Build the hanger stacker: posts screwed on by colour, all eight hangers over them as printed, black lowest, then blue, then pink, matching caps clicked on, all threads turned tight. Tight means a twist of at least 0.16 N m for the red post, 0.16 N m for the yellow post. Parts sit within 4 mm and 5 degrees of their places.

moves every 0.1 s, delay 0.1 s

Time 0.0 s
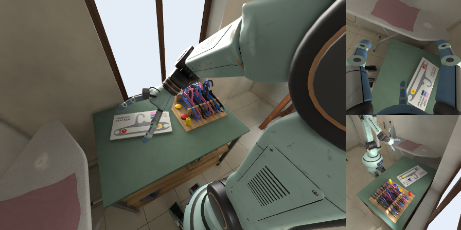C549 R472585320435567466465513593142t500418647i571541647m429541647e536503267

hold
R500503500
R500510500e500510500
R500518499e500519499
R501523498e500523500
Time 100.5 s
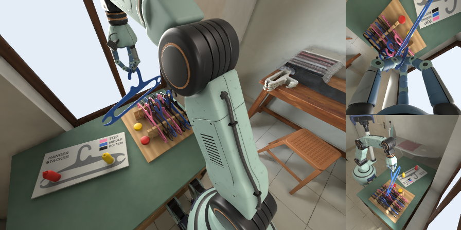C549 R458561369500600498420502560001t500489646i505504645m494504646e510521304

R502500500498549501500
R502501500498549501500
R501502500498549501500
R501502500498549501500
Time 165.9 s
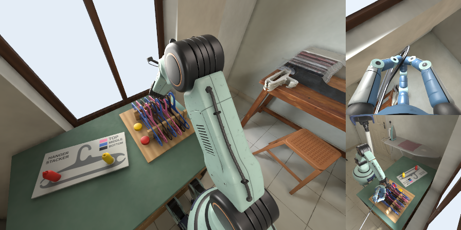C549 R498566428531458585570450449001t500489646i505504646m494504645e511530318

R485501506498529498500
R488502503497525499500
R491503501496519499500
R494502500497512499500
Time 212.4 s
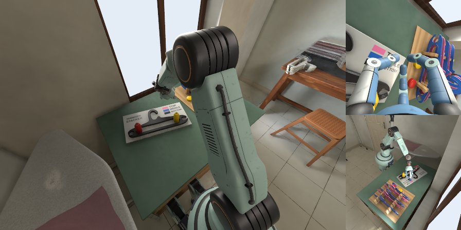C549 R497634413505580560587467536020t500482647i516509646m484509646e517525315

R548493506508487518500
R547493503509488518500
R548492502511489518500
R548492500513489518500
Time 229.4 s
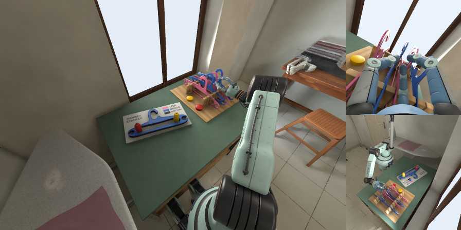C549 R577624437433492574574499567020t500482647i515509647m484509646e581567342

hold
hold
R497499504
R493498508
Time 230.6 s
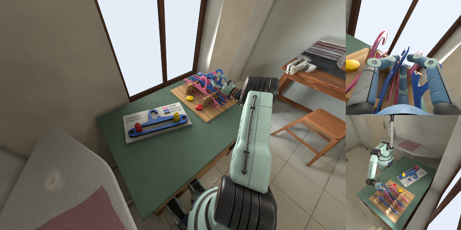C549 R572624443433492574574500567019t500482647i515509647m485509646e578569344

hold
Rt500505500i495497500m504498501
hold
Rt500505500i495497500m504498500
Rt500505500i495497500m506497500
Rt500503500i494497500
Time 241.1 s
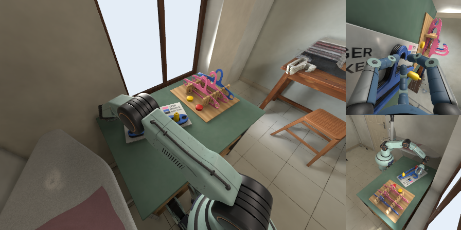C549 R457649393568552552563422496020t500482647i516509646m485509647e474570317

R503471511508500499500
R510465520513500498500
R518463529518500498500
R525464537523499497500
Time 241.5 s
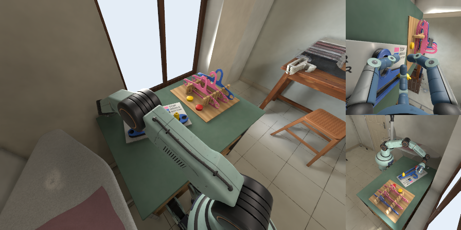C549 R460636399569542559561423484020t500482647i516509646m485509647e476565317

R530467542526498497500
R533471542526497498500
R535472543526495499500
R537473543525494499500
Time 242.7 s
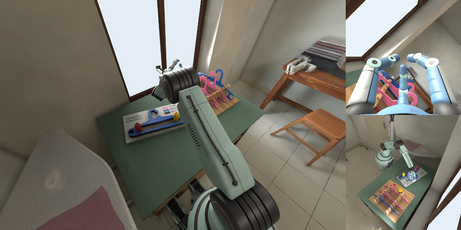C549 R510596452541468585579465449020t500482647i516509646m485509647e506558337

R555475524510482502500
R556478520508481502500
R559482516505479501500
R561487512503478501500
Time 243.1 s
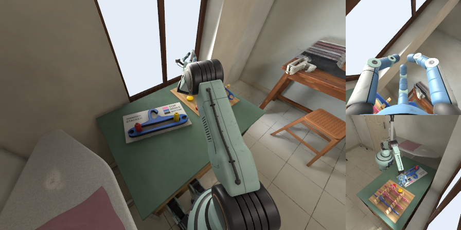C549 R533586462519458589591474469020t500482647i516509646m485509647e524553342

R563495507501477501500
R563503503500477501500
R561511497498477500500
R559519492495477500500
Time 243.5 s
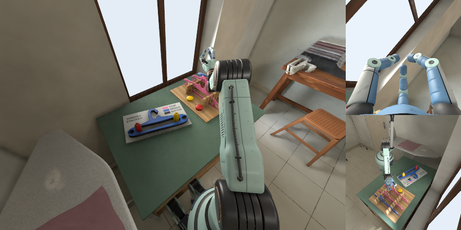C549 R560585465489457590597476501020t500482647i516509646m485509647e547553344

R556526488493478501500
R553531484491479501500
R548536481489479501500
R543540480486480501500
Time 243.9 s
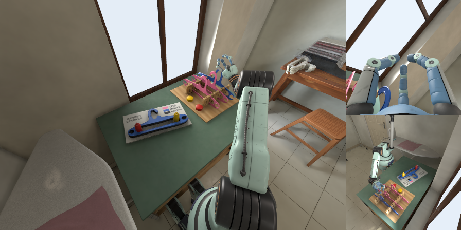C549 R584597459461467586592480534020t500482647i516509646m485509647e571563344

R535544482484481501500
R527545484484483501500
R515540491486486501500
R506532497488490500500
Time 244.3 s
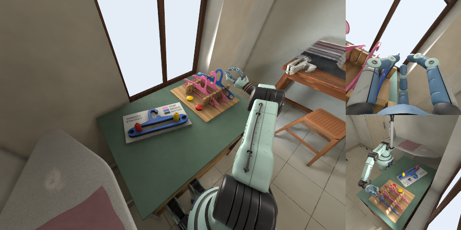C549 R597616451439485578579493561020t500482647i516509646m485509647e588579342

R499520502492494500500
R496509504
R496503503
hold
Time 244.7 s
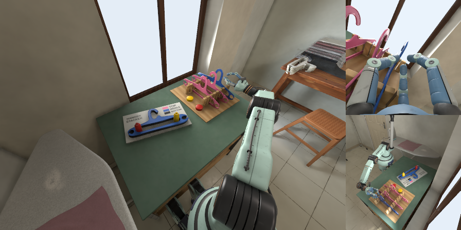C549 R596624451433492574574499567020t500482647i516509646m485509647e592591341

hold
R496499504
R492499508499499500500
R489499512
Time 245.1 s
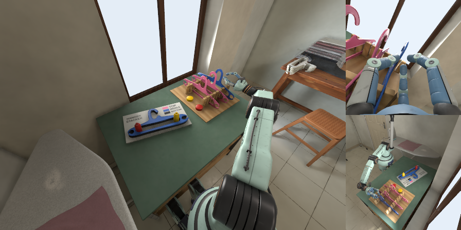C549 R595624453433492574574499567020t500482647i516509646m485509647e592591342

R489498512
R491498510
R494499506
R497500503
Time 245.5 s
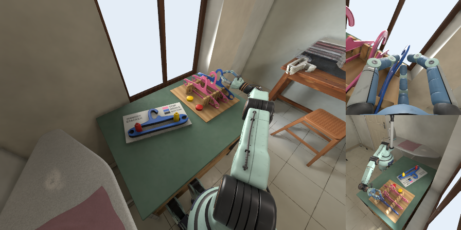C549 R591623457432492573574500568020t500482647i516509646m485509647e590595343

hold
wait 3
Rt500506500i496498500m504497500
hold
Rt500506500i496498500m504497500
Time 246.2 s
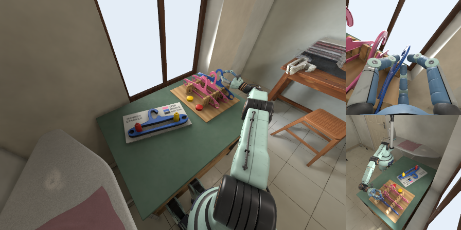C549 R591623458433492573574500568018t500483647i515509647m485509647e589595343

Rt500506500i496497500m505498500
Rt500504500i496497500m505497500
Rt500500499i495497500m500500499
Ri494496499m499500499
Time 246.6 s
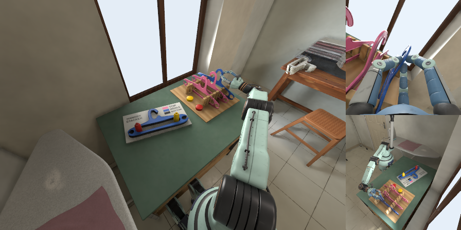C549 R591623457433492573574500568008t500489648i511507647m490507647e589595343

Ri494496499
Rt500503499i498498499m501499500
Rt500509496i494495495m508495496
Rt500514493i488492491m513492492
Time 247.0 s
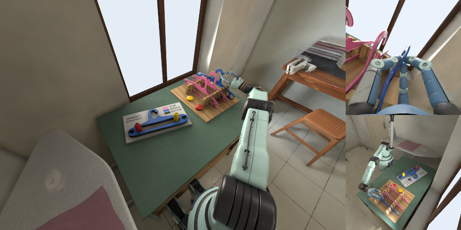C549 R591623458433492573574500568007t500487647i507505647m489507646e589595343

Rt500515492i485489489m515491490
Ri486490490
R500497500
R500493500
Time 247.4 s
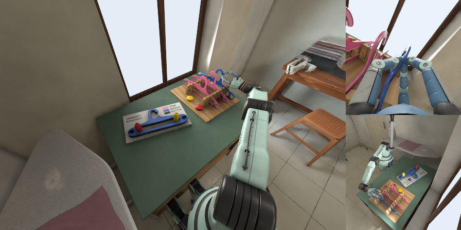C549 R591623457433492573574500568001t500490646i505505646m494505645e589595343

R500483500
R500473500
R499460501
R498451502
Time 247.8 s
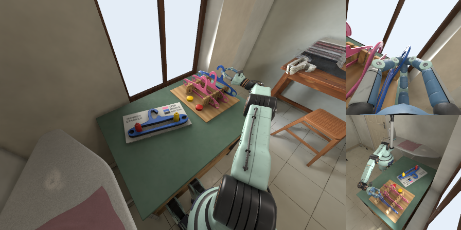C549 R591614458433492574574500568001t500490646i505505646m494505644e589589343

R497444504
R496439505501500500500
R494440507504502500500
R493441508509504500500
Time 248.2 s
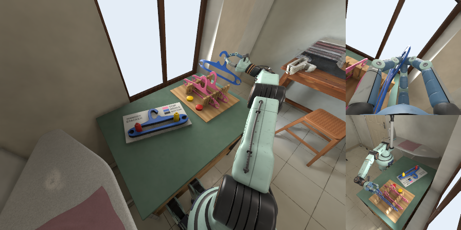C549 R589589460433491574574499567001t500490646i505505646m494505644e586575342

R491447507516508499500
R488454506522512498500
R483467505525518498500
R479477503526523498500
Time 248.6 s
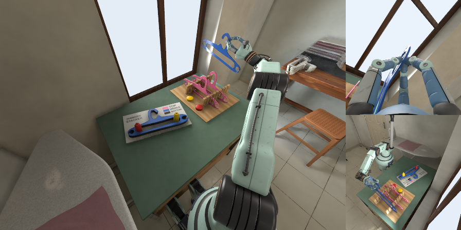C549 R585567463443473578582481553001t500490646i505505646m494505644e580563341

R470485502525527497500
R462491502522530497500
R453496501518532498500
R447500499514533498500
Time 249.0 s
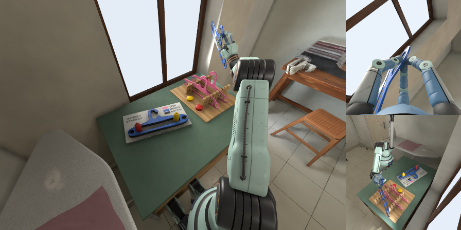C549 R572560464475447581594466506001t500490646i505505646m494505644e563552341

R441504495509533498500
R437509492505533498500
R436513487500532499500
R437516483495532499500
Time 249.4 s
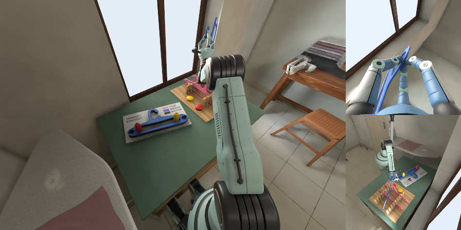C549 R547562461512438577583464458001t500490646i505505646m494505644e539549342

R439518479491530499500
R440520475489528499500
R442522472486526499500
R445523470483524499500
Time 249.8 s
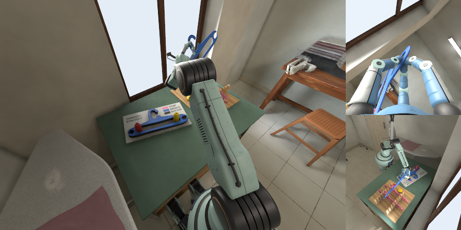C549 R522571451544448573558454433001t500490646i505505646m494505644e517551338

R447523468480523500500
R449523466478521500500
R451524464477518500500
R453524463475517500500
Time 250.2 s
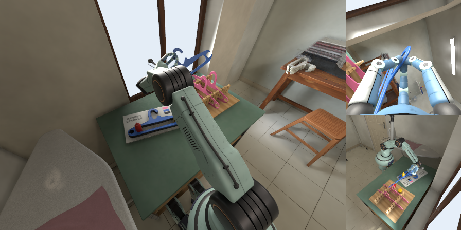C549 R500582436567470568535432435001t500490646i505505646m494505644e500554331

R454524461473516501500
R454526459472514502500
R457527459472511502500
R460529459471509503500
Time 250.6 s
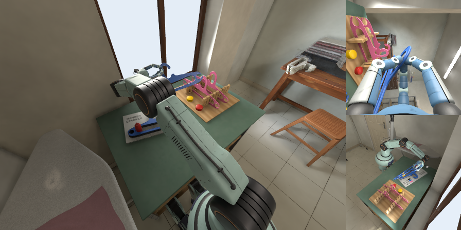C549 R480594418581496558524411461001t500490646i505505646m493505644e486560325

R463532460471508503500
R468534463473506503500
R475534470478504503500
R482531478484503502500
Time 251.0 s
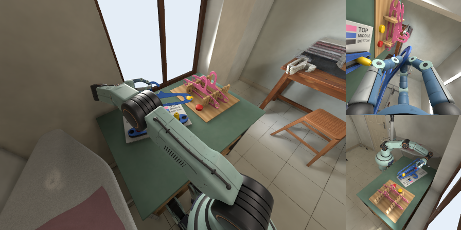C549 R465609400586522546525403498001t500490646i505505646m493505644e476569319

R490523487490502501500
R495515493495501501500
R499507497
hold
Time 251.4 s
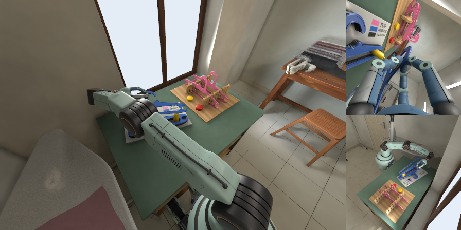C549 R460618394587529540527404510001t500490646i505506646m493505644e473576318

R500500501500500500500
hold
Ri487488490
R501500500
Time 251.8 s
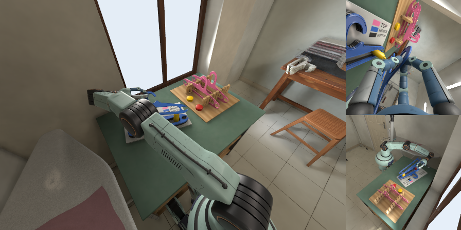C549 R460618394587529540527404510001t500490646i505506646m493505644e473577318

R501502500
R501505500
R501510500501501499500
R502516499502502499500
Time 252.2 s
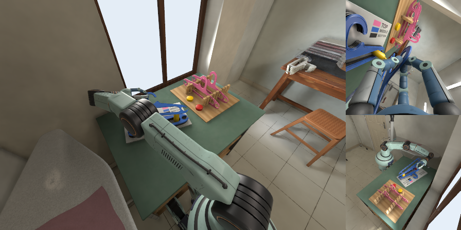C549 R461620394587529540527404510001t500490646i505505646m493505644e473577318

R502522499504502499500
R501525498506502500500
R500526498507501503500
R500526498508500506500
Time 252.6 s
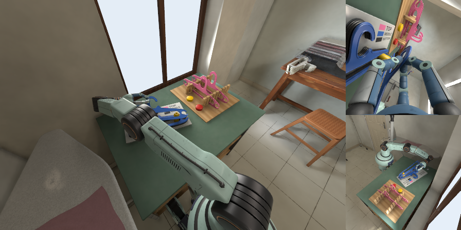C549 R462629394588526539527404502001t500490646i505505646m493505644e472584319

R499523498507498509500
R498521499504497512500
R498520499503496515500
R498519499502495517500
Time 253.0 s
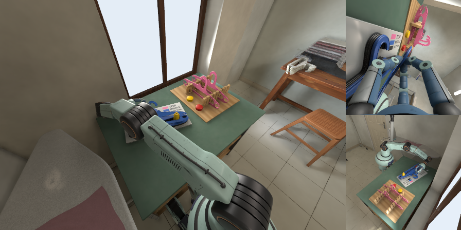C549 R461640393582534545541409494001t500489647i505505646m494505644e472581318

R498516499502495515500i486491490
R499514499501496513500i486491490m511492493
R499511499501497510500
R499506499500498507500
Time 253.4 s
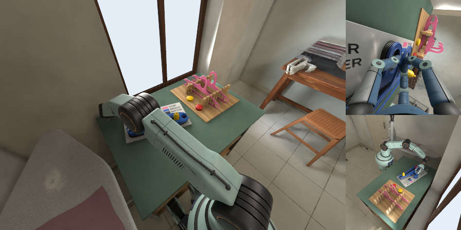C549 R460647393571549551559419495001t500488647i506504646m495505643e474570317

R499503500
R500501500m509491494
R500501500500500501500
R500500500
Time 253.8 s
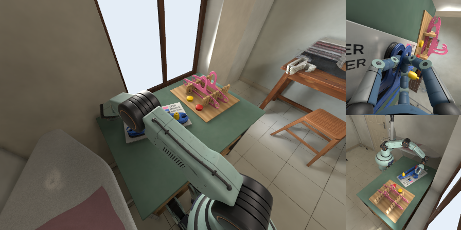C549 R460649393568552552562422496001t500488647i507503646m496505643e475567317

Rt500512494i488494493m506493496
Rt500504498i496498498m502498499
Rt500499500i501501500m499501500
Rt500497500i503502500m497502500
Rt500496499i504503499m495503500
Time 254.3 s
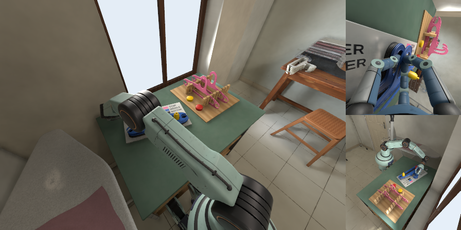C549 R460649393568552552562422496005t500485648i508504646m496506643e475567317

Rt500496499i507504500m493502502
Rt500497499i506504501m492502503
Rt500499499
R497500499m496501501
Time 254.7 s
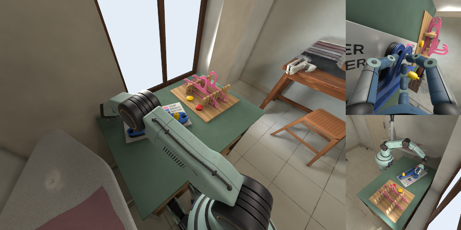C549 R460649393568552552563422496018t500481647i514508646m488509645e475567317

R493500498t500501500m497500501
R490502498t500501500
R489504498
R491504497
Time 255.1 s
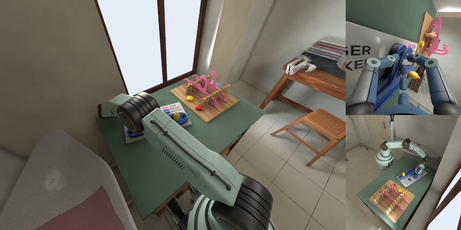C549 R457649392568552552563422496020t500481647i515509647m485509646e474569317

R493503497
hold
R501501501
R506500503
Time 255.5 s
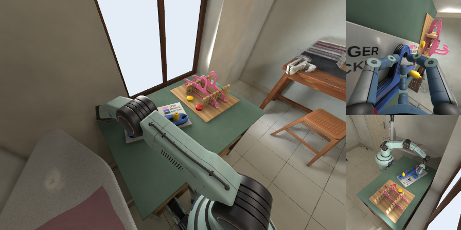C549 R454650391568552552563422496020t500482647i515509647m484509647e473572316

R509500504
R507500503
R505500502
hold
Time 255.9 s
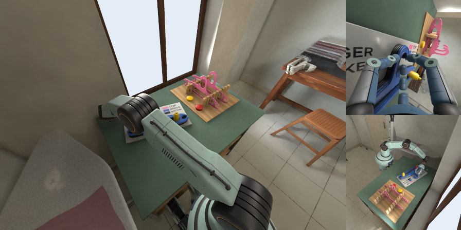C549 R457650393568552552563422496020t500482647i515509647m484509647e474570317

hold
hold
R499497500
R498493500
R497486501
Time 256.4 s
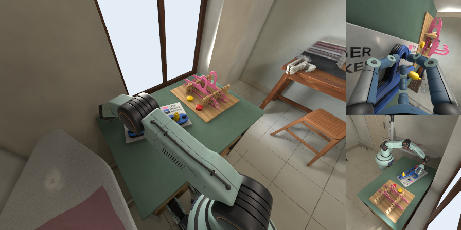C549 R457650393568552552563422496020t500482647i515509647m484509647e474569317

R499479503500499501500
R507471511499497504500
R517465520498496506500
R528464529498494509500
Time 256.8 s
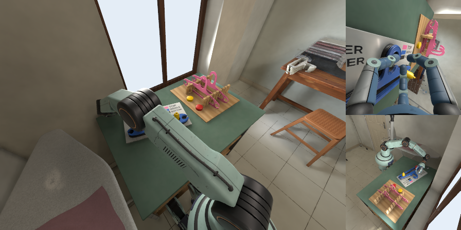C549 R458641395565554553565424498020t500482647i515509647m484509647e477562316

R538467535498493511500
R546470538499491512500
R549474538500490513500
R552476536501489513500
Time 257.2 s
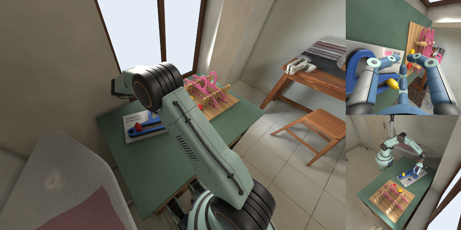C549 R473627410550565557575435507020t500482647i515509647m484509647e493543318

R553477533503488513500
R555478531505487514500
R556479528506487514500
R557479525507487513500
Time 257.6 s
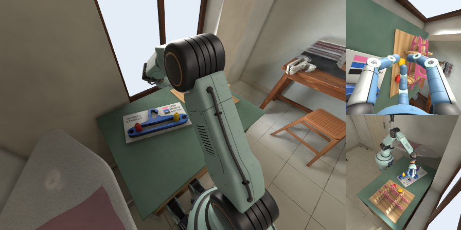C549 R495617425525570567585451519020t500482647i515509647m484509647e513528316

R558478522508487513500
R558479517509486514500
R559480514511486514500
R557484509512486514500
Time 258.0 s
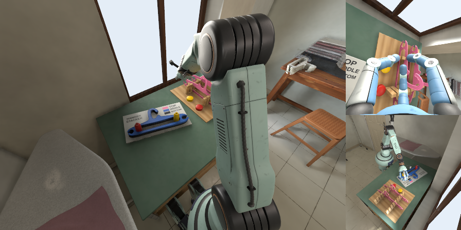C549 R520608435497564577589466532020t500482647i515509647m484509647e529520314

R556487505512486514500
R554494500512487515500
R551501495513487516500
R546511490514486517500
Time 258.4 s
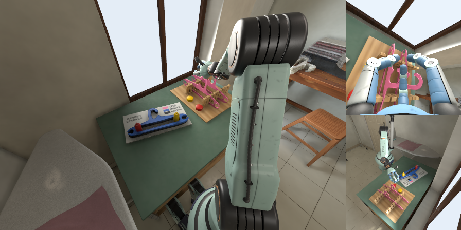C549 R544602437469547583587479545020t500482647i515509647m484509647e544522317

R541521486513486518500
R534531483513486519500
R525537482513487520500
R514537486512490518500
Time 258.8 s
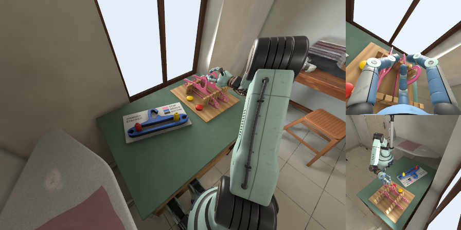C549 R562609431444519580581491558020t500482647i515509647m484509647e563535329

R504533492510492514500
R496524498507495510500
R493515503503498506500
R494507503501499502500
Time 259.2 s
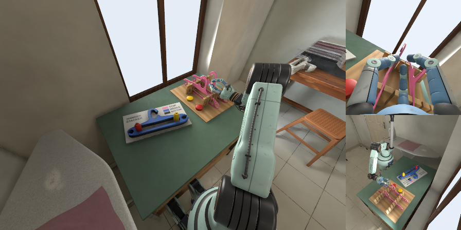C549 R565622427433494574574499567020t500482647i515509647m484509647e574555339

hold
hold
R497500504
R494500508
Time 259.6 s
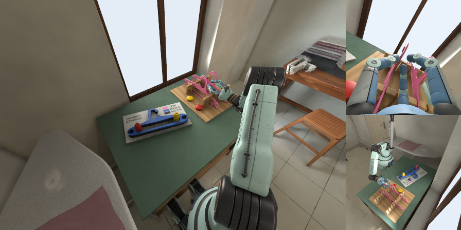C549 R564624428433492574574500567020t500482647i515509647m484509647e574558341

R491500511501499500500
R490500512
R492500510
R495500506
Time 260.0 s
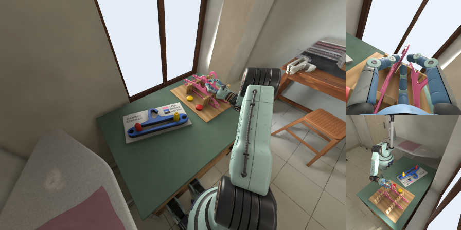C549 R560624432432492573573499568020t500482647i515509647m484509647e572559343

hold
R499500501
hold
hold
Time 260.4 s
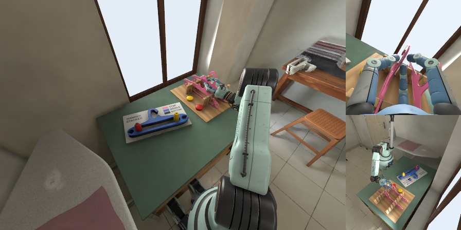C549 R559624434432492573573499568020t500482647i515509647m484509647e571560343

Rt500505500i495498500m505498500
hold
Rt500505500i495497500m505497500
Rt500505500i495497500m505497500
Rt500505500i495497500m505497500
